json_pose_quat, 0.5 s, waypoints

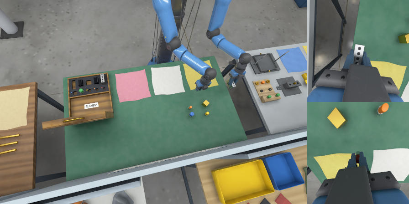R 521 64 96, 0 0 -100, 11 -99 0, 12. L 523 334 109, 34 0 -94, 1 -100 0, 25. Base. Camera 933 -443 1166, -32 13 -94, 19 98 7
{"right": {"position": [0.521, 0.064, 0.096], "rotation": [0.001, -0.998, -0.056, 0.000], "gripper": 0.012}, "left": {"position": [0.523, 0.334, 0.109], "rotation": [0.001, 0.985, 0.008, 0.173], "gripper": 0.025}, "base": [0.000, 0.000, 0.000]}

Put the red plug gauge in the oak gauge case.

{"right": {"position": [0.493, 0.037, 0.114], "rotation": [0.002, -1.000, -0.012, -0.001], "gripper": 0.000}, "left": {"position": [0.523, 0.333, 0.111], "gripper": 0.000}}
